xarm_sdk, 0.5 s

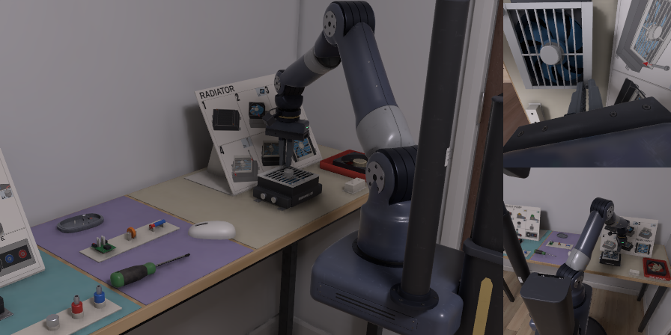R 511 -261 78, 0 1 -100, 97 22 0, 8. Base. Camera -452 1210 692, 56 -76 -34, -80 -60 3
arm.set_servo_cartesian([510.8, -260.7, 77.7, -179.9, -0.4, 102.8])
arm.set_gripper_position(62)
base.move(0.0, 0.0, 0.0)

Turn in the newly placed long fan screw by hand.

arm.set_servo_cartesian([510.6, -260.6, 78.0, -179.6, 0.0, 34.4])
arm.set_gripper_position(1)
base.move(0.0, 0.1, 0.0)
